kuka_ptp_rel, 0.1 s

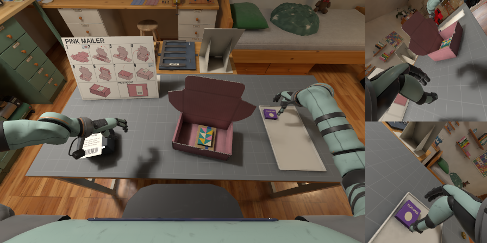R joints 20 47 -6 82 60 -72 33, 524 -449 76, -1 1 -100, 99 -13 -1, 67, tips 13 0 105, 18 79 105, 4 80 106. L joints 40 90 -71 129 58 -17 22, 352 240 127, 11 -13 -98, -63 75 -17, 30, tips 13 -18 105, 18 -60 105, 4 -60 105. Torso joints 347. Base. Head 0 55. Camera 83 0 625, 54 0 -84, 0 -100 0

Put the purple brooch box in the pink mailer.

R: PTP_REL {A1 0.02, A2 -0.12, A3 -0.09, A4 -0.20, A5 -0.15, A6 0.22, A7 -0.11}
R: GRIP(67.6)
L: GRIP(30.2)
